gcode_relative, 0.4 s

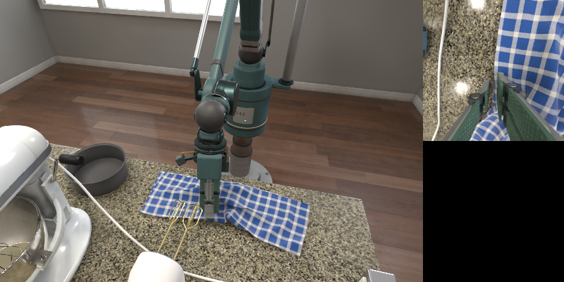R 989 1 53, 27 5 -96, -94 -19 -27, 14. Camera 1460 120 723, -75 -18 -63, -24 97 0

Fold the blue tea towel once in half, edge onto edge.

G91 G1 X-4.5 Y-0.5 Z-23.4 A1.0 B-4.0 C0.0 S14.0
